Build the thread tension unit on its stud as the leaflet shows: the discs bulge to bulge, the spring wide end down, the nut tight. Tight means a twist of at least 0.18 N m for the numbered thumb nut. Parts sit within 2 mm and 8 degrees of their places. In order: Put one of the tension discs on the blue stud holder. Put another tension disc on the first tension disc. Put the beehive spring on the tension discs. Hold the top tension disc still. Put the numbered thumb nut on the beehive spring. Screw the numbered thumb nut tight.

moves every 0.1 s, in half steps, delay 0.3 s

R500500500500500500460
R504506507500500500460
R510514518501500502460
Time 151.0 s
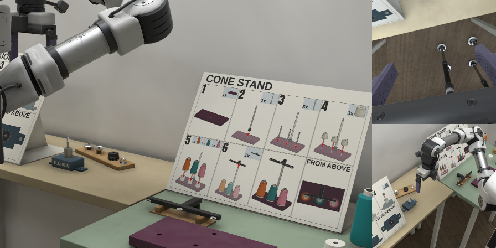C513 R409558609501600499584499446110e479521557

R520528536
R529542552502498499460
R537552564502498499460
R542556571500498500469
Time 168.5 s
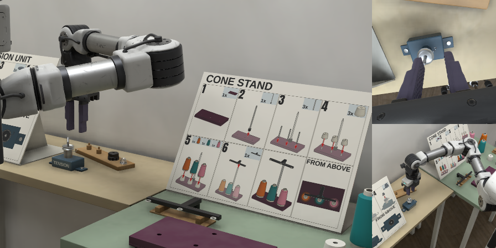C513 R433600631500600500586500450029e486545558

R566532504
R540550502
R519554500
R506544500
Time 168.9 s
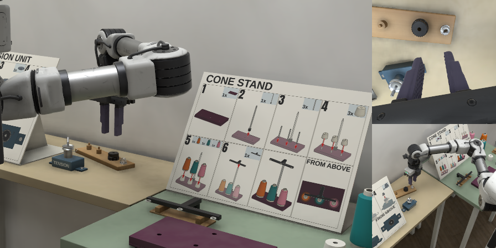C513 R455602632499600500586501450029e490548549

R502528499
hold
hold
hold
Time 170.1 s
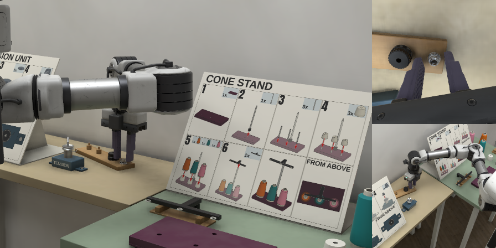C513 R460619632500600500586500450029e491556548

hold
R500500500499500498484
hold
R500500500500500500500
hold
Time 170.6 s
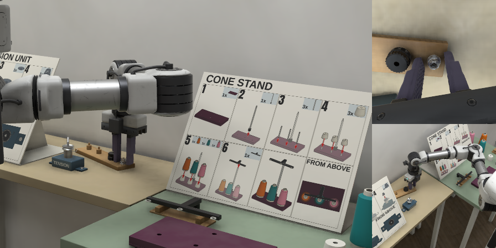C513 R460620633500600500586500450029e491557548

hold
hold
R500492500
R500480500500500500494
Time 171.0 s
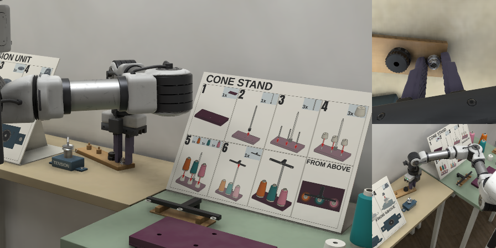C513 R460621633500600500586500450018e491557548

R500460500
R498442501
R487426500
R468418498
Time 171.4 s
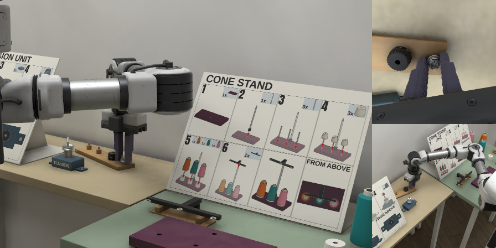C513 R460619633500600500586500449018e491556548

R440434496
R412466495
R398488495
R395496494
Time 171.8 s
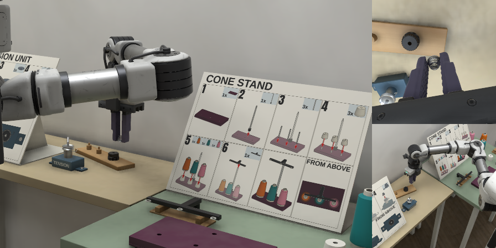C513 R457604632500600500586500449018e490548549

R406500494
R425504495
R451512497
R475520500
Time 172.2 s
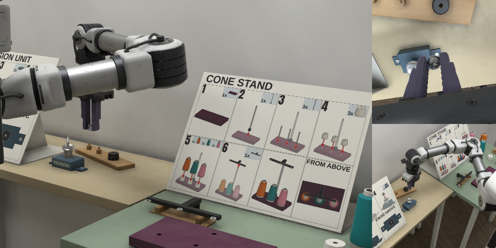C513 R437599631501600500586499449018e487544557

R489520499
hold
hold
hold
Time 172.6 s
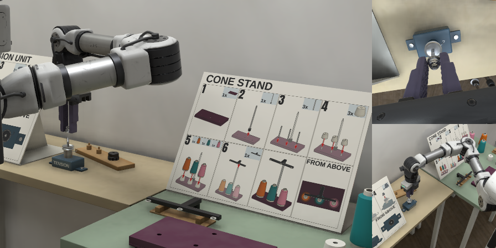C513 R425601631501600500586499449018e484544563

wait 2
R503504501
R503508503
R503510501
R500510500
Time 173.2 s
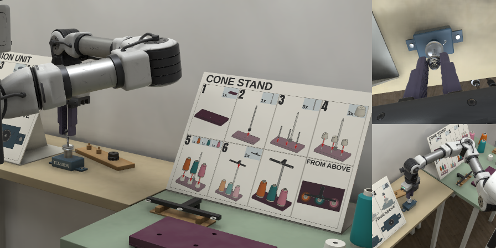C513 R425602630500600500586500449018e484545563

R500510500
R500512500
R500512500
R500512500
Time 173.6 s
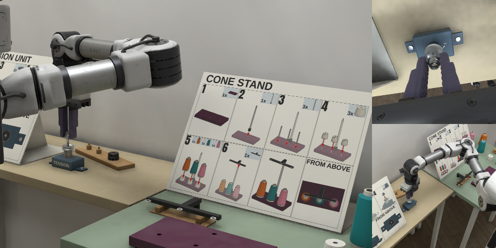C513 R426604631500600500586500450018e484546563

R501512502
R501512502
R500510500
R500512500
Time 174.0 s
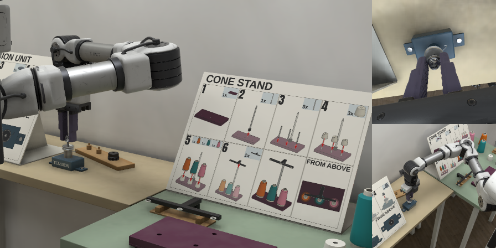C513 R425607631500600500586500449018e484547563

R502510499
hold
hold
R500502500500500500510
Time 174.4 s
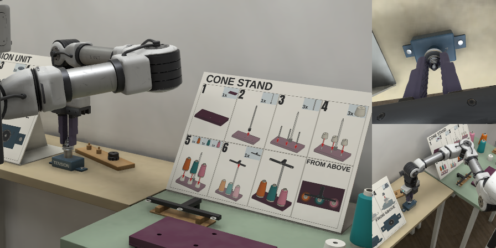C513 R425609631500600500586500449018e485548564

R500502500500500500508
hold
hold
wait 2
R500494500
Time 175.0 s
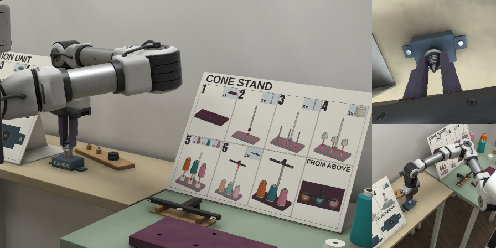C513 R425610631500600500586500450023e485548563

R500476500
R508460504500500500513
R521452508
R545460517
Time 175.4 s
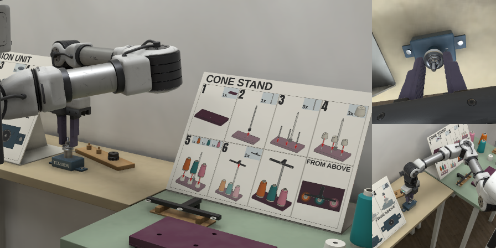C513 R425609631500600500586500450026e485548563

R574482529
R592502538
R594514537
R579526531
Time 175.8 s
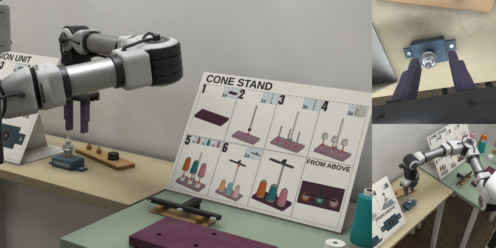C513 R433600633500600500586500450039e485544561

R553544521
R528554510
R509546503
R503530501
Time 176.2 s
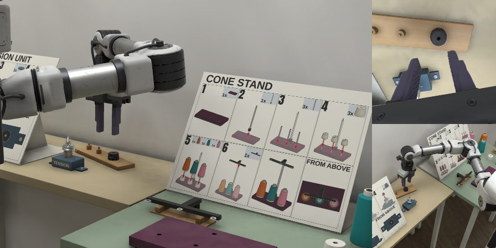C513 R451604641500600500586500449039e486547559

hold
R500504500
hold
hold
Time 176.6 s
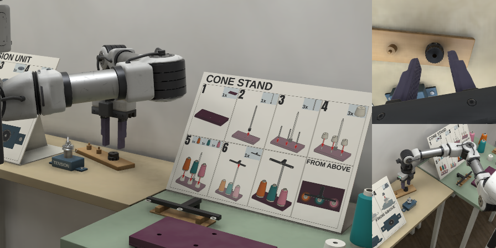C513 R453613641500600500586500450039e487552559

R499510498
R501520497
R501524497e501520502
R500520500
R500518500
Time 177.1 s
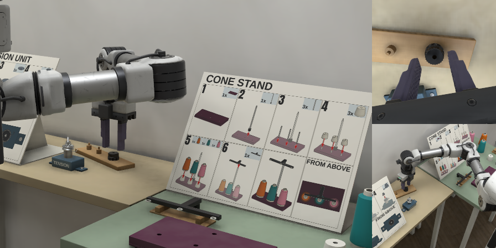C513 R453614641500600500586500450039e487552559

R500516500
R500510500
hold
hold
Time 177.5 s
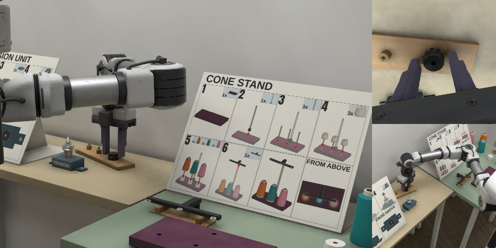C513 R453619641500600500586500450039e487556558

R500500500500500500478
hold
hold
hold
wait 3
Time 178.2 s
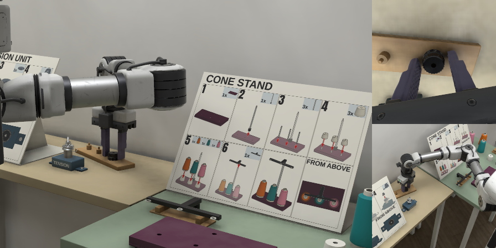C513 R453620641500600500586500450035e487556558

hold
R500494500
R500482500
R500464500
R500448500
R493434498
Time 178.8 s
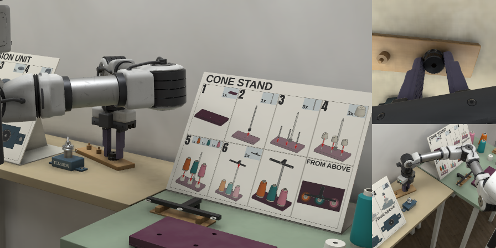C513 R453619641500600500586500450028e487556558

R481422493
R459430484
R431456474
R414480467
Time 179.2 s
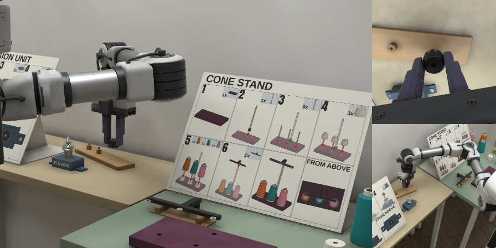C513 R453609641500600500586500450028e487551558

R411494465
R423500470
R440504477
R460512486
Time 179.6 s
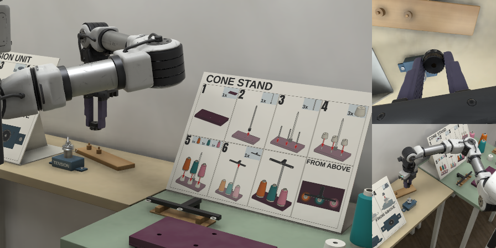C513 R440598636501600500586500450028e486544559

R479520492
R492520496
hold
hold
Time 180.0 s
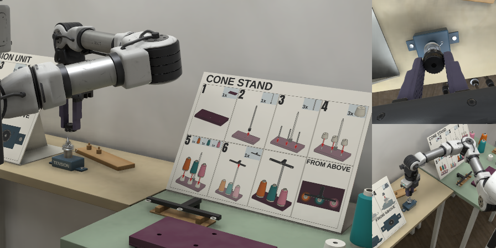C513 R426599631501600500586500450028e484543563

hold
R501502502
R501504502
R501506502
R502508499
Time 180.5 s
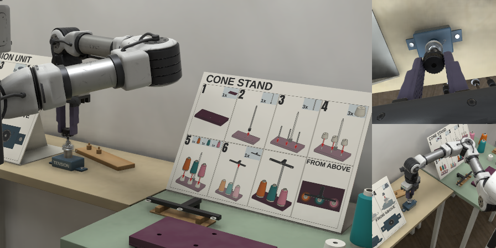C513 R425602630500600500586500450028e484545563

R502510499
R500512500
R500512500
R500512500
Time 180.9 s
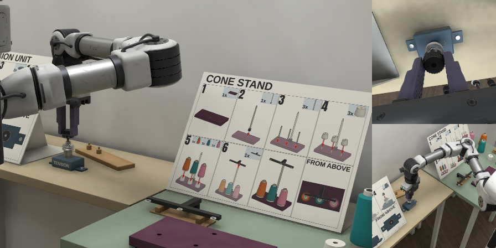C513 R425603631500600500586500450028e484545563

R500512500
R500516500
R501502502
hold
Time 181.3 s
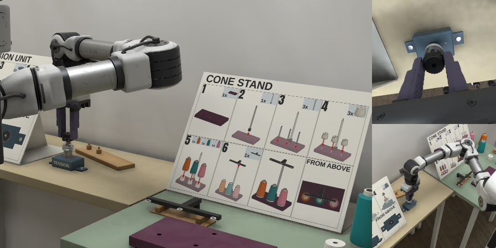C513 R425605630500600500586500450028e484546563

R500500500
hold
hold
hold
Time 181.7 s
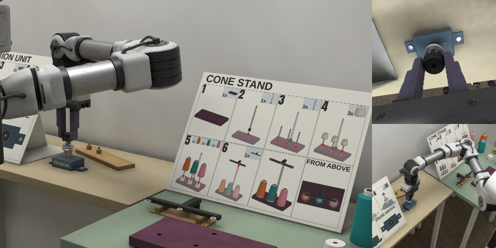C513 R425605630500600500586500450028e484546563

R502500499500542500500
R502500499501586502500
R500500500501602502500
R500500500500602500500
R500500500500600500500
R500500500501600502500
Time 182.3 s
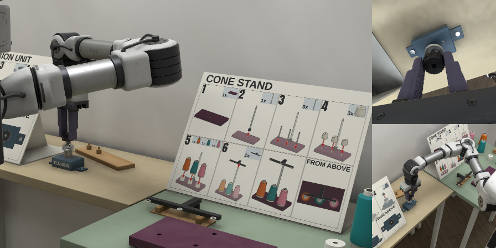C513 R425605630500600500567500426028e484545563

R502500499500602500500
R501500502500594500510
R501500502500560500507
hold
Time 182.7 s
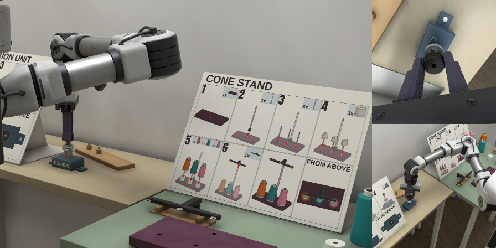C513 R425605630500600500498500400028e484540562

hold
hold
hold
R499500498500498500500
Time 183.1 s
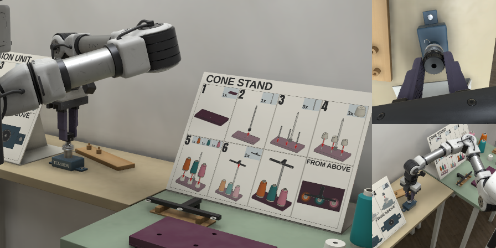C513 R425605630500600500454500411030e483537562

R499500498500488500500
R500500500500472500500
R500500500500440500500
R500500500500410500500
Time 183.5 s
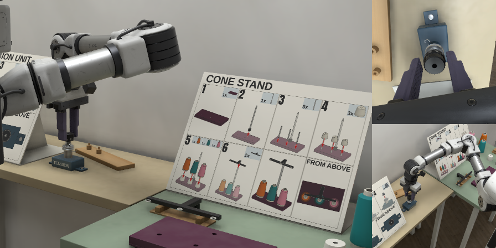C513 R425605630500600500455500411035e483537562

R500500500500396500500
R500500500500394500500
R500500500499394498500
R500500500501394497500
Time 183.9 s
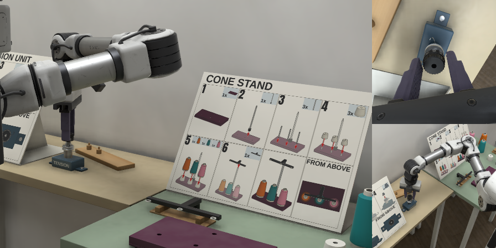C513 R425605630500600500505500400035e484540562

R500500500500394500500
R502500499500394500500
R500500500500394500500
R500500500499394498500
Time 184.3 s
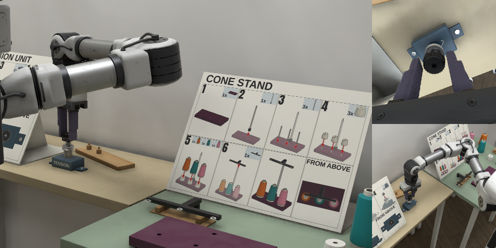C513 R425605630500600500575500434035e484544563

R500500500499394498500
R500502500500402500482
R500502500500450500500
R500500500500506500500
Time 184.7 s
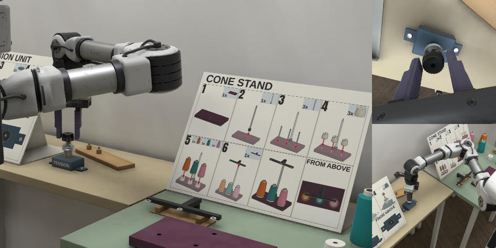C513 R425605630500600500600500507035e485548563

R500500500500556500500
R503500501500590500500
R501500502500604500500
R501500502500606500500
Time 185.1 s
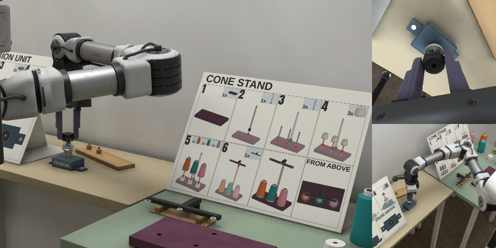C513 R425605630500600500596500529029e485550563

R501500502500606500500
R503500501500608500500
R503500501500608500500e501488496
R503500501500608500500
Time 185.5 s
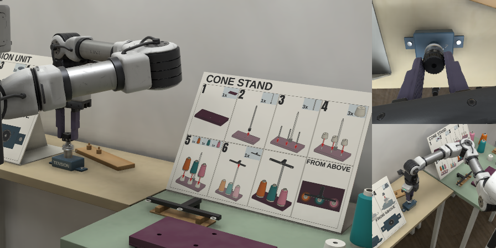C513 R425605630500600500589500455029e484546563

R503500501500608500500
R503500501502606499500
R503500501502606499500
R503500501500598500510
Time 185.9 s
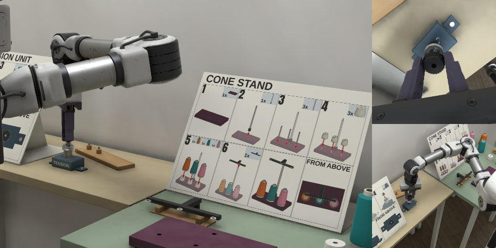C513 R425605630500600499529500404029e484543563

R503500501500552500507
R503500501502496499500
R503500501502444499500
R502500499500410500500
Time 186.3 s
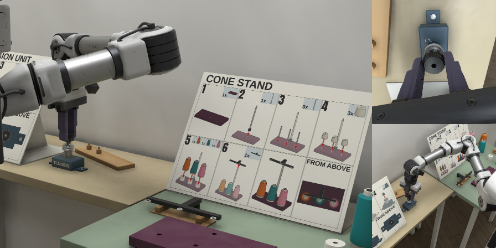C513 R425605630500600500459499409029e483539563

R500500500499396498500
R498500501499394498500
R498500501500394500500
R500500500500394500500
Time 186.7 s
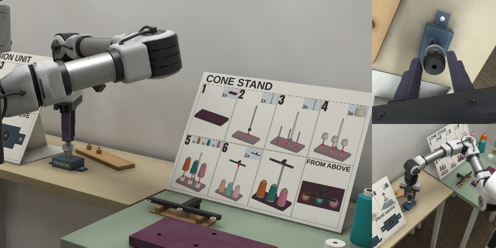C513 R426605630500600500504500400036e484541562

R502500499500394500500
R499500498500392500500
R500500500500392500500
R500500500501394497500
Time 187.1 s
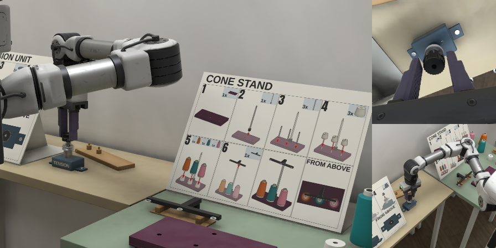C513 R426605631500600500574500433036e484545563

R500500500501394497500
R500500500500402500481
R500500500500450500500
R500500500500506500500
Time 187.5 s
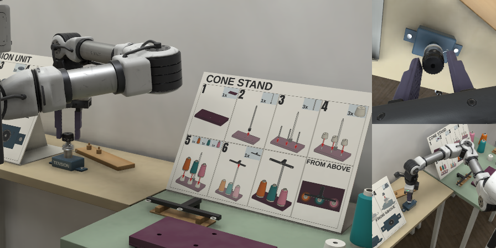C513 R425605630500600500600500507036e485548563

R500500500500556500500
R500500500498590501500
R502500499500604500500
R500500500500606500500
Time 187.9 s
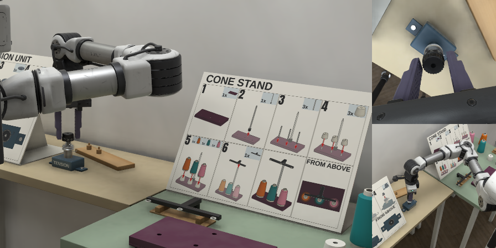C513 R425605631500600500596500529032e485550563

R501500502500608500500
R503500501500608500500e499490498
R503500501501606502500
R503500501501606502500
